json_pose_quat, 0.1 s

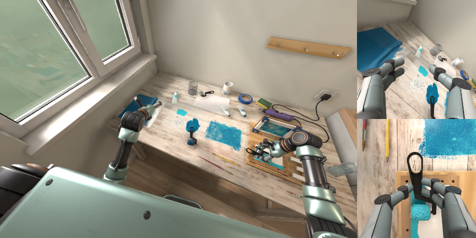R 490 -362 62, 6 30 -95, 99 -13 2, 13, tips 0 -14 145, 12 17 145, -12 16 145. L 560 273 234, 87 6 -48, 31 -84 45, 50, tips 0 34 145, 12 -33 146, -12 -33 147. Base. Head 14 52. Camera 125 17 726, 60 15 -79, 24 -97 0
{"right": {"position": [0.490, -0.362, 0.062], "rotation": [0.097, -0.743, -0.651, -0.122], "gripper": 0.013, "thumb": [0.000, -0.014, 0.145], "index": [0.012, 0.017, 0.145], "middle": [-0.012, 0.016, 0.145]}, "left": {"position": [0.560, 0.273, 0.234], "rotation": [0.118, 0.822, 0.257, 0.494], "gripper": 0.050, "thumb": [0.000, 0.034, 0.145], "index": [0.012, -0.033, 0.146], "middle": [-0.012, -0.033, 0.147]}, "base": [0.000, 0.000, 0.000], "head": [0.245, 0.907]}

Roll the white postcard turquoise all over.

{"right": {"position": [0.485, -0.391, 0.062], "rotation": [0.098, -0.743, -0.651, -0.123], "gripper": 0.000, "thumb": [0.000, 0.015, 0.129], "index": [0.012, -0.007, 0.133], "middle": [-0.012, -0.006, 0.137]}, "left": {"thumb": [0.000, 0.035, 0.145], "index": [0.012, -0.034, 0.146]}}
